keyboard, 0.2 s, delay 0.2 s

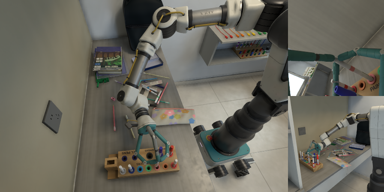R 42 553 114, 30 3 -95, -4 100 2, 9, tips 0 -9 167, 10 6 167, -10 6 167. Base. Camera 697, -2 79 61, 100 3 0

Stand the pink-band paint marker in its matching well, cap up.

> f5 x9
